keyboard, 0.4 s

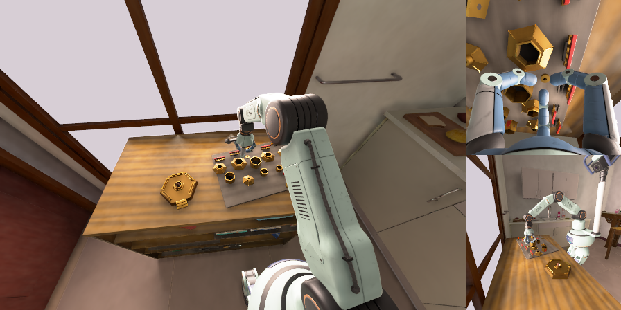R 60 650 562, -1 100 -1, 21 1 98, 24, tips 0 -20 132, 18 10 132, -17 10 132. Base. Head -6 50. Camera 715, 0 77 64, 100 0 0

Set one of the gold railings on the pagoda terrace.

> d83 f5 w46 e20
